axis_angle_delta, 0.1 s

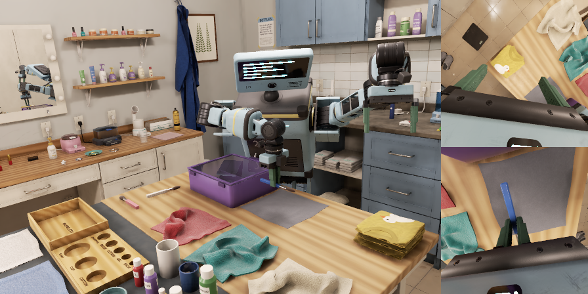R 497 84 121, -1 0 -100, -87 50 1, 12. L 633 449 366, 25 3 -97, 10 -100 0, 110. Base. Camera 1699 342 619, -90 -35 -27, -34 94 -7

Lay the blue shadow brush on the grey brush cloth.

right position: 0.0 0.0 -0.6; rotation: 0.05 -0.02 1.00 0.1; gripper: 0.9
left position: 0.0 0.0 0.0
base: 0.0 0.0 0.0
